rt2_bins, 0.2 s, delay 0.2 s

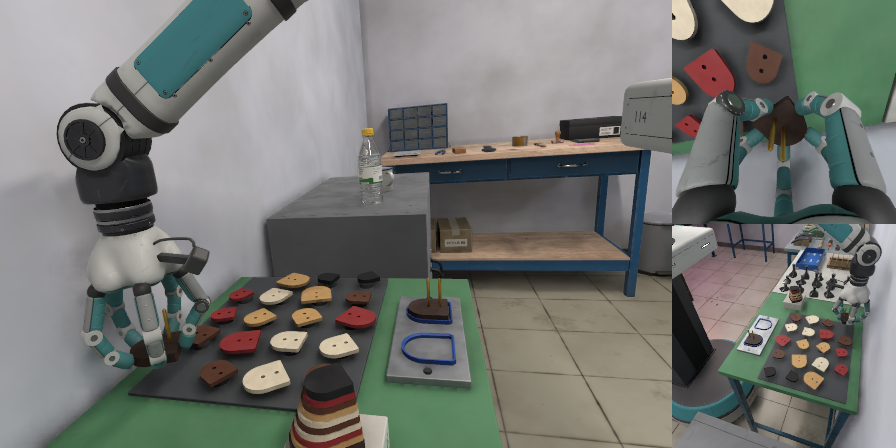R 753 125 56, 0 0 -100, 92 40 0, 52, tips 0 -34 146, 32 -10 146, 20 27 146, -20 27 146, -33 -10 146. Base. Camera 417 496 303, 23 -94 -26, -97 -21 -9

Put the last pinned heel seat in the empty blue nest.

0 91 118 128 130 128 116 194 128 128 128 128 128 128 128 128 128 128 128 128 128 128 128 128 128 128
